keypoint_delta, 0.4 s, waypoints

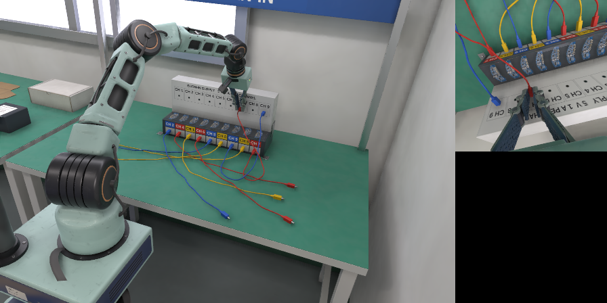R 78 503 1223, 16 88 45, -94 -1 34, 11. Base. Camera 674, 3 50 86, 100 -6 0

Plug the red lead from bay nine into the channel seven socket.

R498501496493497509513497501 B500500500
